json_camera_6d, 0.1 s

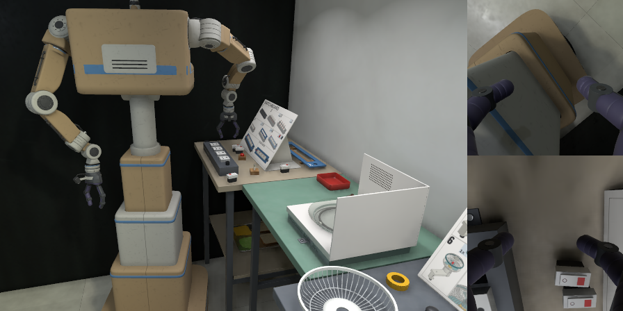R -31 -112 1864, -3 89 46, 99 -3 12, 58, tips 0 -37 146, 0 37 147. L -609 214 1456, 1 99 16, -85 -8 52, 58, tips 0 38 146, 0 -37 147. Base. Camera 1454, 1 -94 -34
{"right": {"position": [-0.031, -0.112, 1.864], "rotation": [-0.116, -0.462, 0.879, 0.993, -0.028, 0.116], "gripper": 0.058, "thumb": [0.000, -0.037, 0.146], "index": [0.000, 0.037, 0.147]}, "left": {"position": [-0.609, 0.214, 1.456], "rotation": [-0.527, 0.146, -0.837, -0.850, -0.077, 0.521], "gripper": 0.058, "thumb": [0.000, 0.038, 0.146], "index": [0.000, -0.037, 0.147]}, "base": [0.000, 0.000, 0.000]}

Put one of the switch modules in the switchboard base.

{"right": {"position": [-0.019, -0.110, 1.848], "rotation": [-0.106, -0.516, 0.850, 0.994, -0.029, 0.107], "gripper": 0.058, "thumb": [0.000, -0.037, 0.146], "index": [0.000, 0.038, 0.147]}, "left": {"position": [-0.609, 0.214, 1.456], "rotation": [-0.527, 0.146, -0.837, -0.850, -0.077, 0.521], "gripper": 0.059, "thumb": [0.000, 0.038, 0.146], "index": [0.000, -0.038, 0.147]}, "base": [0.000, 0.000, 0.000]}
